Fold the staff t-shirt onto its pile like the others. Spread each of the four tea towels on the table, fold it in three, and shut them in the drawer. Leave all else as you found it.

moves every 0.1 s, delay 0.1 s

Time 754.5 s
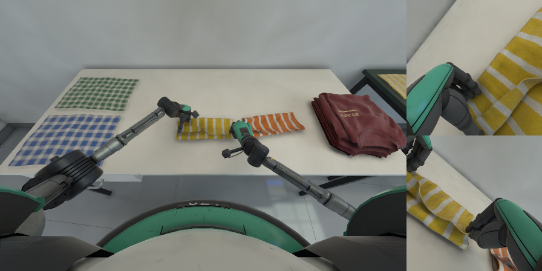C557 R534635341493588547486453587000t514546623i522549625m504545624r487546621l473549610e599586238 L476640363499600497471497404068t506527615i521444625m504444625r488443621l473441609e417582274 E500554

R500501499
hold
hold
L500498500499501500500
L501496500497503501500
L503493501494506502500r500500501
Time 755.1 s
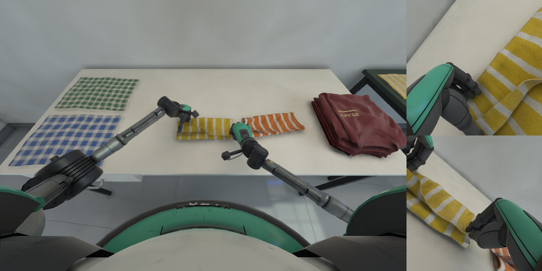C557 R534636341493588548486452587000t514546623i522549625m504545624r487546621l473549610e599586237 L476639363498600496469495405068t506527615i521444625m504444625r488443621l473441609e417581275 E500554

L505490501492508503500
L508490501491509504500
L510493500491508504500
L514497499494505502500
L517499498
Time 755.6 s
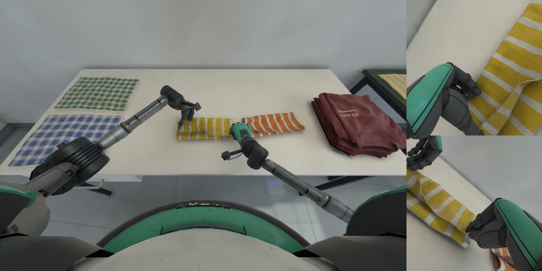C557 R534636341493588548486452587000t514546623i522549625m504545624r487546621l473549610e599586237 L479636363492598483458481411068t506527615i521444625m504444625r488443622l473441609e422578281 E500554

L520501496
L520501495500500500500
L516502493
L511501492
L505501489
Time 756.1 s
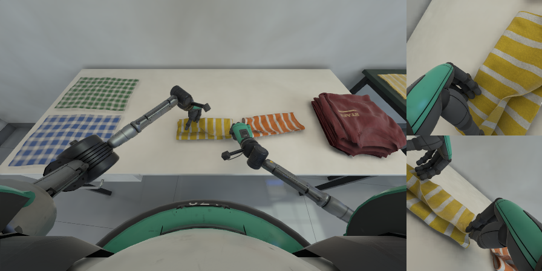C557 R534636341493588548487452587000t514546623i522549625m504545624r487546621l473549610e599586237 L489637360492598482458480412068t506527615i521444625m504444625r488443622l473441609e427578283 E500554

L501501485
L498502482
L498501482e487503492
L496500483
L494500484
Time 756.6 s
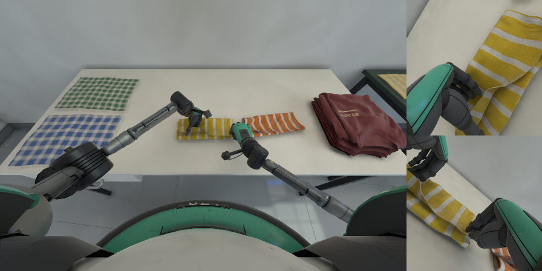C557 R534636341493588548486452587000t514546623i522549625m504545624r487546621l473549610e599586237 L489637352492598483458481412068t506527615i521444625m504444625r488443622l473441609e422580279 E500554

L491500484
L490500485
L489500486
L489500487
L489499487
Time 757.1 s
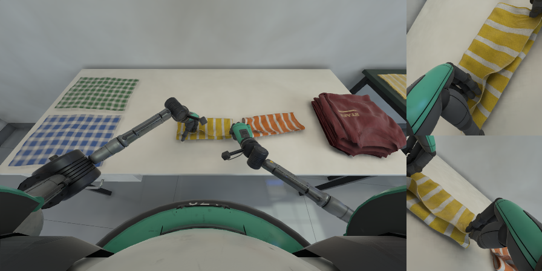C557 R534636341493588548486452587000t514546623i522549625m504545624r487546621l473549610e599586237 L484637345492598483458481411068t506527615i521444625m504444625r488443622l473441609e416581274 E500554

L489499487
L489499489
L490499490
L493499493
L495500496
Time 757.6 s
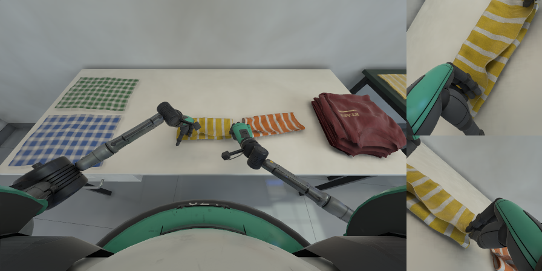C557 R534636341493588548486452587000t514546623i522549625m504545624r487546621l473549610e599586237 L479637339492598482458481411068t506527615i521444625m504444625r488443622l473441609e410581269 E500554

hold
L499499500
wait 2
Rr500501500 L500500500
Rt504520490i497488495m501498498r500504501l499504500
Rt502501498i498501499m500509500r500507500l498511501
Rt501487501i499511500m499513501r500512500l499513500
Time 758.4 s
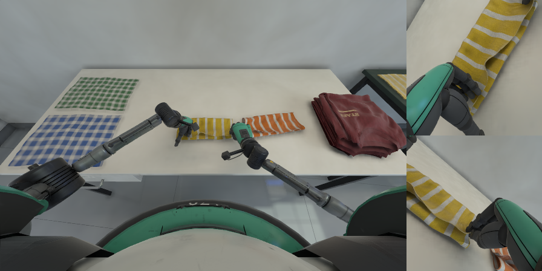C557 R534636341493588548486452587000t513546623i521550626m504548624r487550622l472553610e599586237 L478637339492598482458480412068t506527615i521444625m504444625r488443622l473441609e408581268 E500554

Rt502484502i500513500m500510501l500511500
Rt502483502i500512498m500509501r500509500l501505499
Rt501491501i500507499m500507500l501503499
Rt500499500i500501500
Rm500502500
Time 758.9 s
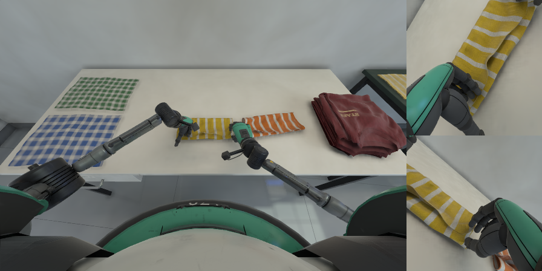C557 R534636341493588548487452587020t515528624i521564625m504561625r487562621l472564609e599586237 L478637339492598482458480412068t506527615i521444625m504444625r488443622l473441609e408581268 E500554

Rt500503500
Ri500499500
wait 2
R501500499498500500500t500494500i500506500m500506500r500506500l500506500 L498500499t509480509i500485500m500485500r500485499l500485500
R501499497496500500500t500491500i500509500m500509500r500509500l500509500 L495499497t509475509
R503498494492500499500 L491499495t507478507
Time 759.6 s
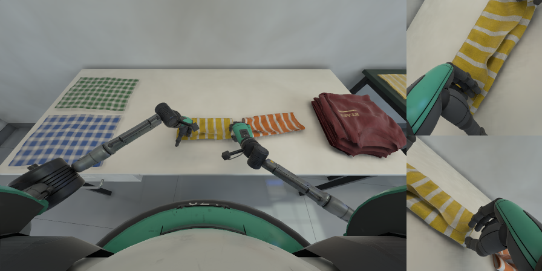C557 R534636340493589545487454588026t515527624i521567625m504567625r487568621l472570609e600585238 L477637338492598482458480412064t513512622i521433625m504433625r488432622l472430610e408581268 E500554

R504497490489500498500 L487497495t502483502
R506492485487500498500 L484491495503497499500t500487500
R508486481488500498500 L482484495506493498500t500489500
R509480484490500498500 L480478496508491497500t500489500
R508477490491501499500 L479476498508491497500t500486500
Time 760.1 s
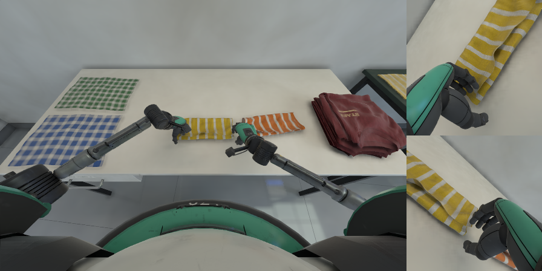C557 R537632333496596529486471595034t515523624i521571625m504571625r487571621l472573609e606579241 L470632336494599487463486408047t515491624i521429625m504429625r488428621l473426609e401579263 E500554

R507477497492501499500 L479476499507492498500t500494500i500502500m500502500r500504500l500504500
R506478500493502499500 L479477499506492498500t501486498i499507499m500504499r500502500l500502500
R506478501494502499500 L478478499505492498500t500496500i500499500m500499500r500499500l500499500
R505478501494502499500 L477479500505492499500t500491499i500502500m500501500
R504481500494502499500e504491511 L479481500505492499500t499502501i500496501m500498501e484485491
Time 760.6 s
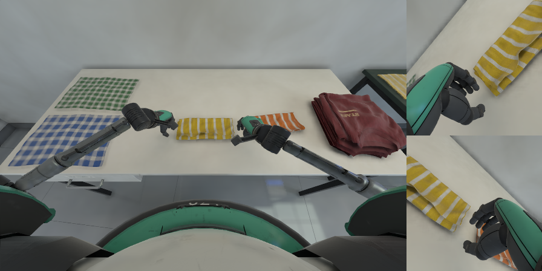C557 R541620332498599516488484598034t515523624i521571625m504571625r487571621l472573609e611572245 L458619336500600500478500402030t515476624i521431625m504430625r488429621l473427609e390573254 E500554

R503483501495501499500 L482484500505493499500m500499500
R502488501496501500500 L487489500503496499500
R501493501 L492494500502498500500t500501500
R501497500 L496496501i500499500
L499499500500499500500
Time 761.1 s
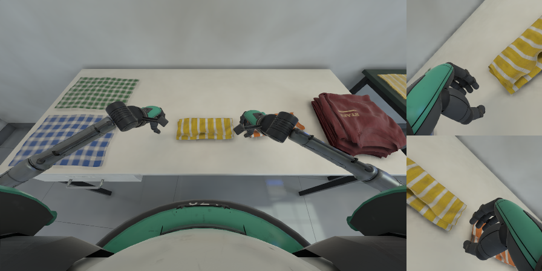C557 R542615332499599510490490599034t515523624i521571625m504571625r487571621l472573609e612570248 L452614336501600505485505401033t515478625i521429626m504429625r488428621l473426609e385568251 E500554

R500499500
L500500500
E502500
E517497
E544492
E579485
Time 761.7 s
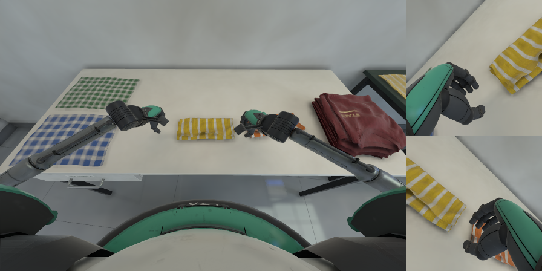C557 R545614330499599510493490599034t515523624i521571625m504571625r487571621l472573609e613570245 L455614338501600505483505402033t515477624i521429626m504429625r488428621l473426609e386568254 E502554

E612478
E635473
E644471
E638472
E618477
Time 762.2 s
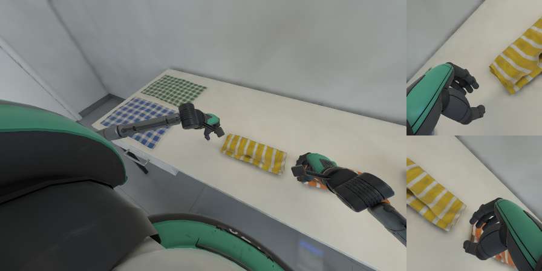C549 R593617285505599509550489586034t515523624i521571625m504571625r487571621l472573609e601572177 L523617342504600504430505428033t515477624i521429626m504429625r488428621l473426609e418571312 E536547

E586483
hold
hold
hold
hold
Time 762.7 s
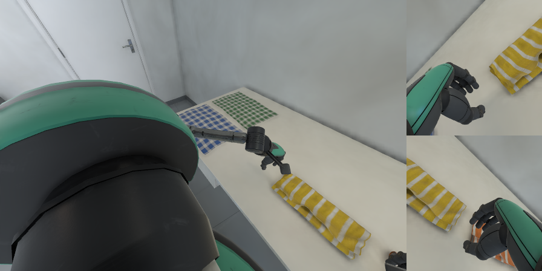C544 R607619247508599507577489563034t515523624i521571625m504571625r487571621l472573609e576574142 L562619325505600502409505458033t515477624i521429626m504429625r488428621l473426609e454573334 E557543

hold
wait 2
B500501500
B500506499
B499513498
R499499501499500500500 B498521496
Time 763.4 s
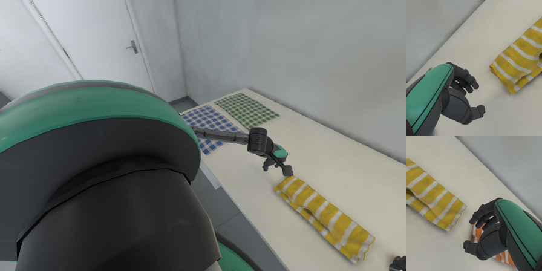C544 R606619247508599507578489562034t515523624i521571625m504571625r487571621l472573609e574574143 L562619325504600503409505459033t515477624i521429626m504429625r488428621l473426609e453573335 E557543

B496529495
B495537494
B495543494
B495547493
B494551492
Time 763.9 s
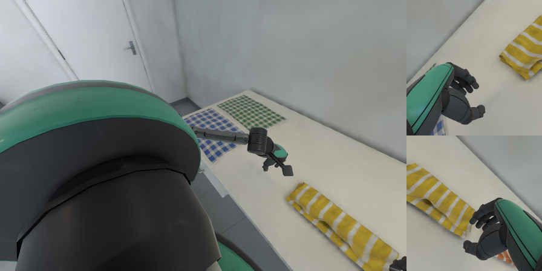C544 R607619246508599506577490562034t515523624i521571625m504571625r487571621l472573609e577574141 L562619325505600502409505459033t515477624i521429626m504429625r488428621l473426609e456573333 E557543

B493555491
B493557490
B493558490
B493557491
B494555492
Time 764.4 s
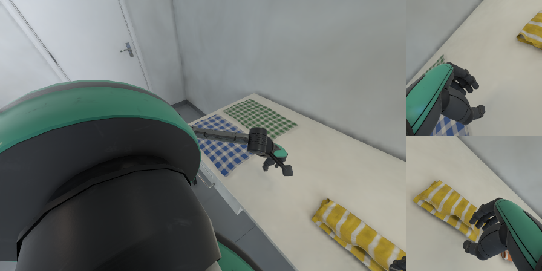C544 R607619246508599506577490562034t515523624i521571625m504571625r487571621l472573609e578574140 L562619324505600502409505459033t515477624i521429626m504429625r488428621l473426609e456573332 E557543

B494552492
B494549492
B495544493
B496538494
B496531495
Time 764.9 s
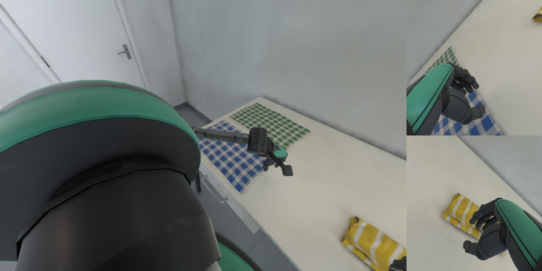C544 R607618246508599506577490562034t515523624i521571625m504571625r487571621l472573609e576574142 L562619324505600502409505459033t515477624i521429626m504429625r488428621l473426609e455572334 E557543

B497523496
B498515497
B499507499
hold
hold
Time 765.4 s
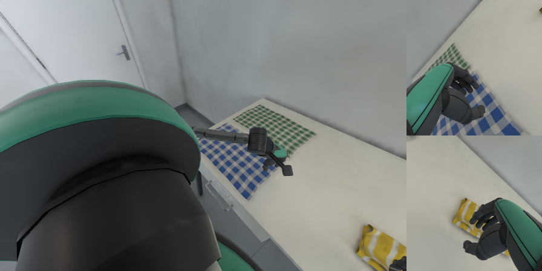C544 R607619246508599506577490562034t515523624i521571625m504571625r487571621l472573609e576574142 L562619324505600502409505459033t515477624i521429626m504429625r488428621l473426609e454572334 E557543

hold
hold
hold
E495502
E475507
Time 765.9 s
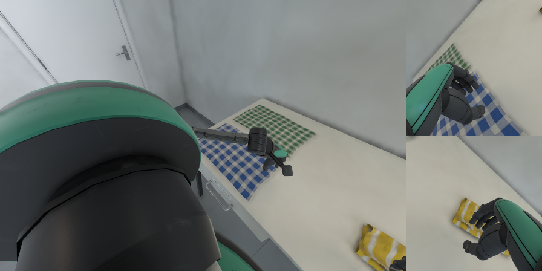C544 R607619246508599506577490562034t515523624i521571625m504571625r487571621l472573609e575574142 L562619324505600502409505459033t515477624i521429626m504429625r488428621l473426609e454573334 E557543

E443516
E409526
E385533
E379535
E392531
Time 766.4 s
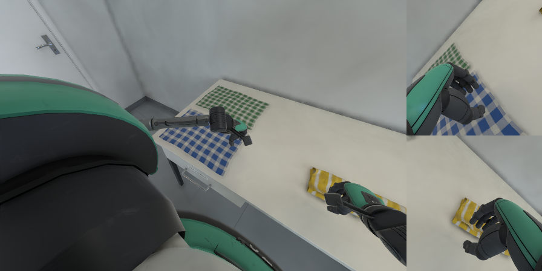C552 R589616291505600509545490589034t515523624i521571625m504571625r487571621l472573609e604571184 L516616344503600504435505425033t515477624i521429626m504429625r488428621l473426609e414570308 E533550

E423522
hold
hold
hold
hold
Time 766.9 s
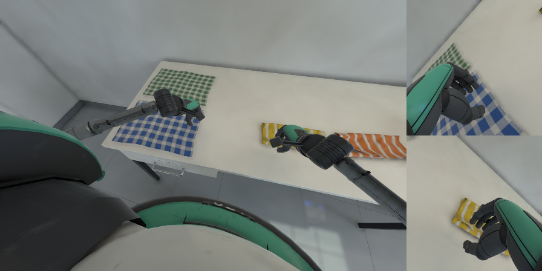C557 R570614314502600510520490598034t515523624i521571625m504571625r487571621l472573609e612570214 L486614346502600505457505410033t515477624i521429626m504429625r488428621l473426609e396568284 E517554

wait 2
R499500500t500502500l500499500 Lt500499500i500501500
R495499500500498500500r500497500l500497500 L500499502500502500500t500497500i500502500m500501500r500503500l500503500
R489498501500495500500t501509499i500496500m500499500 L500498505500504500500t501489498i500506499m500503499
R478497502499491500500t500501500i500498500m500498500r500499500 L500497509500507500500t500497500i500502500m500501500
R467497503499487500500t500505499i500498500m500499500r500499500 L501496513500510500500t501490498i500506499m500503500
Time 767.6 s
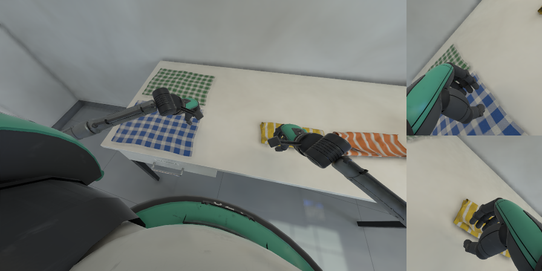C557 R567614315502599510515490598028t515528624i521570625m504571625r487569621l472571609e611571216 L485614347502600505454505412025t515471624i521432625m504431625r488431621l473429609e396567285 E517554

R457496505499483499500t499497500i500499500m500498500 L501495517499514500500t500504501i500499501m500501501
R452495505499481499500t500498500 L501494520499516500500i500499500m500501500
R450494505499480500500 L501494521500517500500
R450494505499480500500 L501494520500517500500i500499500
R450494505499480500500 L501494520500516500500
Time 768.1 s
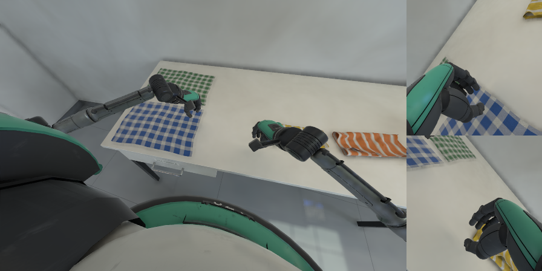C557 R544611317500600508484492598028t515526624i521568625m504569625r487568621l472571609e605578228 L486611356502600503432504427026t515474624i521432625m504432625r488431621l473429609e398564290 E517554

R450494505498480500500e483506533 L501493521500516500500
R451494505498480500500 L501494521500516500500
R451494506499480500500 L501494520500517500500
R450495506499480500500 L501494520500517501500
R450495505499480500500 L501493520500517501500
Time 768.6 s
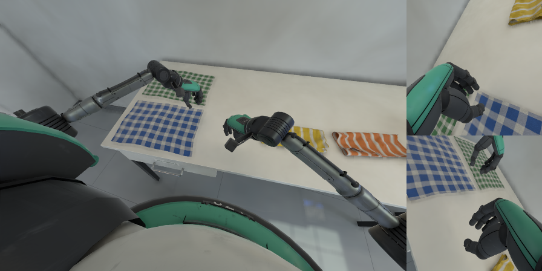C557 R518609319499600505451495587028t515526624i521568625m504569625r487568621l472571609e594581245 L486609366503600502414503449027t515474625i521432626m504432625r488431621l473429609e404563297 E517554

R450494505499480499500 L501493521500517500500
R450494505499480500500 L501494521500516500500
R450494505499480500500 L501494521500516500500
R451495505499480500500 L501494520500516500500
R455495505499482500500 L502494518500515500500
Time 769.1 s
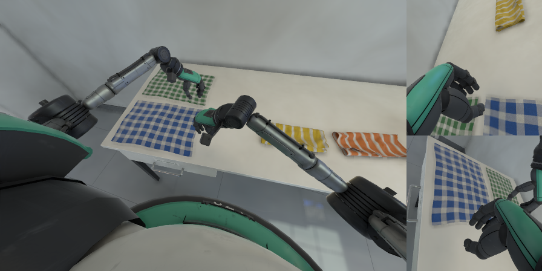C557 R492606322499600503423497564028t515526624i521568625m504568625r487568621l472571609e578579262 L487606377502600500403503476027t515474625i521432626m504432625r488431621l473429609e416562306 E517554

R461495504499485500500 L501494515500513501500
R473496503500489500500 L501496511500510501500
R483497502500493500500 L501497506501506500500
R492499501 L501499502
R498499500500499501500
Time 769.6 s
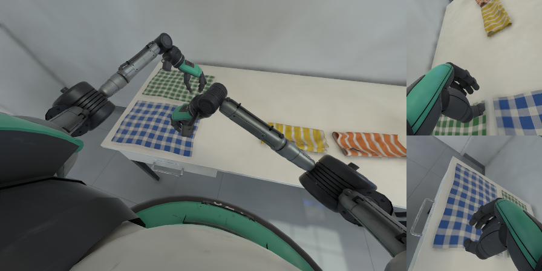C557 R477604323499600501412499547028t515526624i521568625m504568625r487568621l472571609e569576268 L488604383502600500400502493027t515474625i521432626m504432625r488431621l473429609e424559310 E517554

L500499500500500500500
hold
L500500500
R500500500
R500505500e500505501 L500505500e502507500
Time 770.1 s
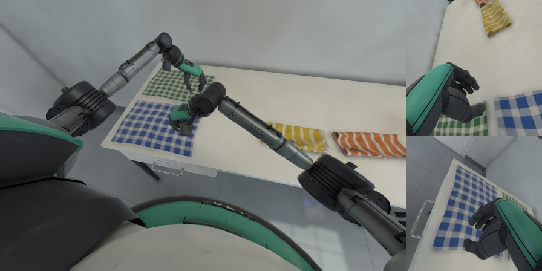C557 R477604324498600501411498546028t515526624i521568625m504568625r487568621l472571609e568576269 L487604383502600500400502494027t515474625i521432626m504432625r488431621l473429609e424559311 E517554

R500512500e499515501 L500513500e504520500
R500521500e498525501 L500523500499500501500e505532500
R500526500499500500500e498531500 L500528501e505536500
R500528500e498531500 L500528500e503535500
R500525500e499529501 L500525500e502532500
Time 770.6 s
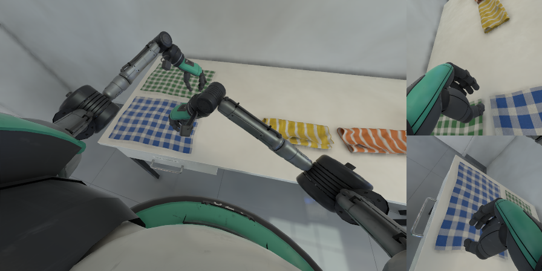C558 R476605321498600500411498546028t515526624i521568625m504568625r487568621l472571609e567580266 L487605381501600499400501493027t515474625i521432626m504432625r488431621l473429609e426565308 E517554

R500521499e500527502 L500521499e500530501
R500520499e500527503 L500520500e500529501
R500521500e500527503 L500520500e500530501
R500521501e500527503 L500520500e500530501
R500517500e500527504 L500517500e500529502
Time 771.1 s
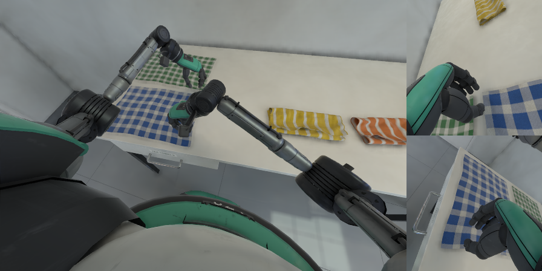C561 R475605317498600500411498546028t515526624i521568625m504568625r487568621l472571609e566581263 L485604377502600500400502493027t515474625i521432626m504432625r488431621l473429609e425568304 E517554

R500510499501500500500e499523505 L500509500e499525503
Re499513503 Le500515501
R500499500 L500497500
hold
hold
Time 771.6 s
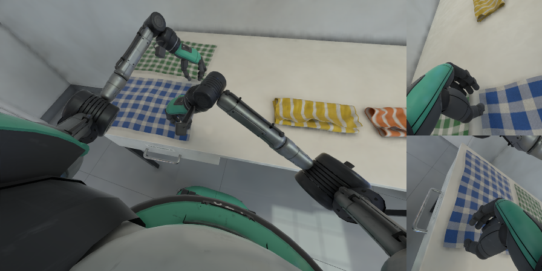C562 R474600314498600501411498546028t515526624i521568625m504568625r487568621l472571609e564579262 L484599374502600500400502493027t515474625i521432626m504432625r488431621l473429609e424567302 E517554

hold
R500508499 L501508500
R500515498 L501515499
R500518496 L501518498
R500518496 L502517498501500499500
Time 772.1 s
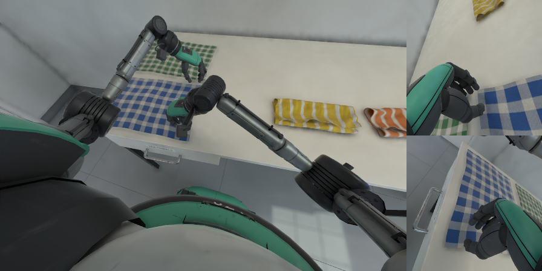C562 R474604314498600501411498546028t515526624i521568625m504568625r487568621l472571609e565581260 L484604374501600500400501493027t515474625i521432626m504432625r488431621l473429609e424568301 E517554

R499517497 L502517498
R499517497 L502516499500500500500
R500511498 L501510500
hold
hold
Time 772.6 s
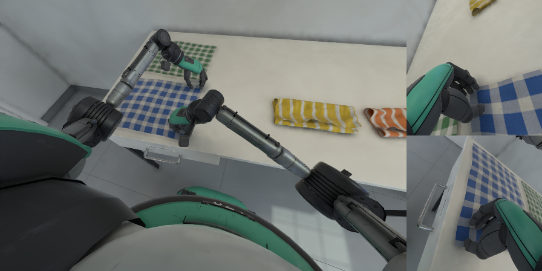C562 R474612312498600501411498546028t515526624i521568625m504568625r487568621l472571609e565583258 L485611373502600500400502493027t515474625i521432626m504432625r488431621l473429609e425570300 E517554

hold
hold
hold
L500501499
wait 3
R500503500 L500503500
R500507500 L500506500
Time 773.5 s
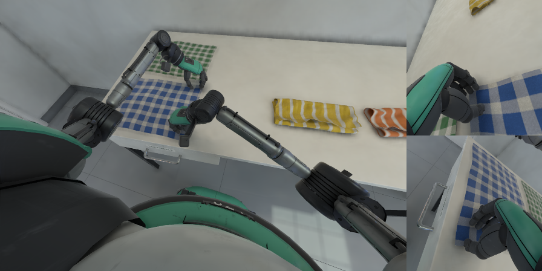C562 R474612313498600501411498546028t515526624i521568625m504568625r487568621l472571609e565583258 L485611373502600500400502493027t515474625i521432626m504432625r488431621l473429609e425571300 E517554

R500509499 L500508499
R500508499 L500507499
R500507499 L500505500
hold
Rt501501500i500499500r500496500l500496500 Lt500501500
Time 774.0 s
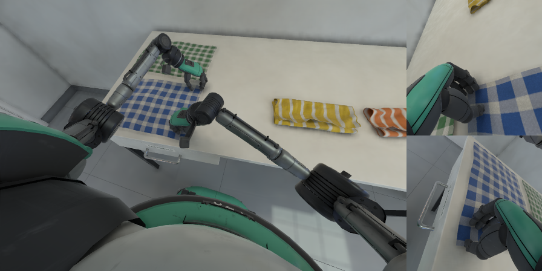C562 R473613313498600502411498546028t514526624i521568625m504568625r487568621l472571609e565584258 L485613374502600500400502493027t515474624i521432626m504432625r488431621l473429609e425571300 E517554

Rt502506499i500496499m500499500r500495500l500495500
Rt502510498i500494499m500497499
R501506501
R501504501t501506499r500499500l500498500 Li500499500
Rt500500501i500498500r500498500
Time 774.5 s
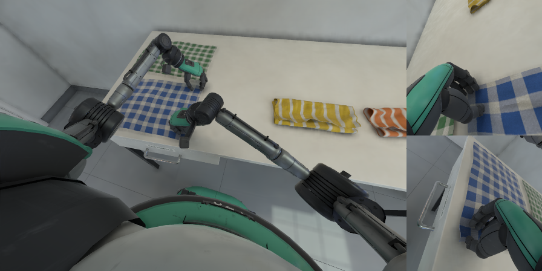C562 R473614313498600501411497546017t515533622i521564625m504566624r487563621l472566609e565584258 L485613374502600500400502493027t515474624i521432625m504432625r488431621l473429609e425571300 E517554

Rt500498501i500499500m500500501l500498500
R501504500t500497501r500498500l500498500 Lm500499501
hold
Rt500499501i500498500m500499500 Lt500498500i500502500m500502500r500502500l500503500
Rt501510497i500493498m500496499r500499500 Lt500496500i500505500m500505500r500505500l500505500
Rt502521492i499487496m500493498l500499500 Ll500505500
Rt503528488i499483494m500491497r500498500 Lt500496500i500505500m500505500r500505500l500505500
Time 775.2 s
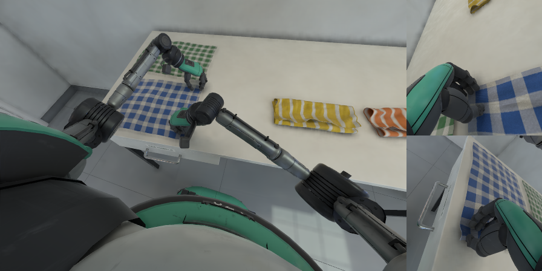C562 R473614313498600502411497546006t515541621i521560624m504562624r487560621l472562609e565584257 L485613374502600500400502493022t515473624i521435625m504436625r488435621l473433609e425571300 E517554

Rl500498500 Lt500495500i500505500m500505500r500505500l500505500
Rt503515493i500487496m500495499r500497500l500497500 Li500505500m500505500r500505500l500505500
Rt504513493i500485495m500496499r500497500l500497500 Lt500494500i500505500m500505500r500505500l500505500
Rt504513494l500497500 Lt500494500i500506500m500505500r500505500l500505500
Rt504514493i499484494m501496499r500497500l501497500 Lt499493500i500506500m500505500r500505500l500505500
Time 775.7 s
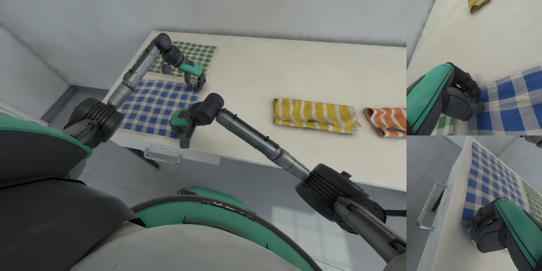C562 R473614313498600502411497546000t515550618i522557624m504555622r487557621l472559609e565584257 L485613374502600500400502493013t516471625i521442626m504443625r488442622l473440609e425571300 E517554

Rt504515493i498484494 Lt499492499i500506500m500505500r500505500l500506500
Rm500496499r500498500l500498500 Lt499491499i500506499m500505500r500505500l500506500
Rt504516492i498483494m500495499r500498500l500498500 Lt499490499i500507499m500505500r500505500l500506500
Ri499482493 Lt499496499m500505500r500505500l500505500
Rt505517491m501495499r500498500l500498500 Lt500488497m500503499r500504500
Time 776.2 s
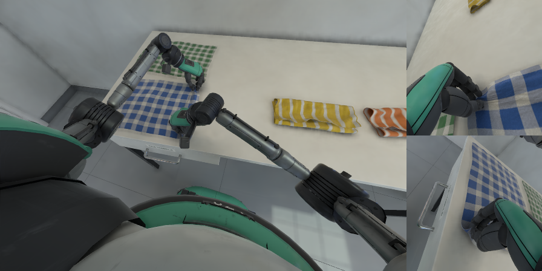C562 R473613313498600502411497546000t514550619i520557625m504553623r487554621l472555609e565584258 L485613374502600500400502493003t516467626i521448626m504449626r487449622l472449610e425571300 E517554

Ri500481492m501495498r500498500l500498500 Lt502473490i498513495m500506496r500503500
Rt505518490 Lt503461483i498518492m501509495
Rm500495498 Lt504460480i498520490m501510494
Rr500499500
hold
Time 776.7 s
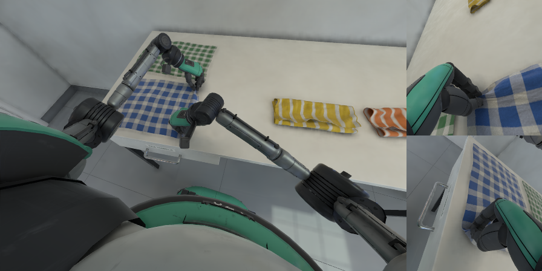C562 R473613313498600502411497546000t513550619i516557625m504553623r487552621l472553609e565584257 L485613374502600501400502493000t517463625i521449626m504450625r487453622l472451610e425571300 E517554

Ri504480492 Lt503463481
hold
Rl500499500
Rm501494498r500499500
R502501499t499481508i497508503m500503502r500500501 L501504499
